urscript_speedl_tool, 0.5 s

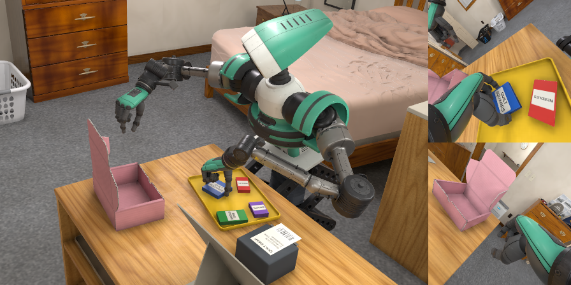R -230 763 1419, -13 97 -21, -59 -24 -77, 17, tips 15 24 125, 15 69 125, 6 43 74, -10 41 66, -21 39 60. L 69 878 1276, 0 100 0, 75 0 -67, 43, tips 15 -6 124, 15 -85 125, 6 -43 68, -10 -40 60, -21 -40 55. Base. Camera 1717, 3 49 87, 100 -7 0

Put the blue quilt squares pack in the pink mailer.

speedl(in_tool([0.000, 0.000, 0.000, 0.00, 0.00, 0.00]), a=5) # right
rq_move(209) # right
set_thumb([0.000, 0.000, 0.000]) # right
set_index([0.000, 0.000, 0.000]) # right
set_middle([0.000, 0.000, 0.000]) # right
set_ring([0.000, 0.000, 0.000]) # right
set_little([0.000, 0.000, 0.000]) # right
speedl(in_tool([-0.036, -0.019, -0.093, 0.00, 0.00, -0.24]), a=5) # left
rq_move(180) # left
set_thumb([0.000, 0.000, 0.000]) # left
set_index([0.000, 0.000, 0.000]) # left
set_middle([0.000, 0.000, -0.005]) # left
set_ring([0.000, -0.002, -0.002]) # left
set_little([-0.001, -0.002, -0.005]) # left
set_base([0.000, 0.000, 0.000])
